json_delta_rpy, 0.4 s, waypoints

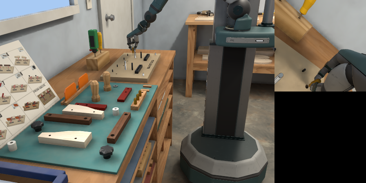R -43 -614 866, -3 -3 -100, -15 -99 3, 0, tips 16 36 124, 17 57 125, 6 45 62. Base. Camera 1604 -180 1284, -89 -22 -39, -23 97 -3

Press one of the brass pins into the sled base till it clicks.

{"arm": {"position": {"x": 2.1, "y": -0.4, "z": -6.4}, "rotation": {"roll": 0.1, "pitch": 0.5, "yaw": 1.0}, "thumb": {"thumb_x": 2.3, "thumb_y": 15.9, "thumb_z": -5.3}, "index": {"index_x": 1.8, "index_y": -14.3, "index_z": -5.7}, "middle": {"middle_x": 0.0, "middle_y": -0.5, "middle_z": 0.6}}}
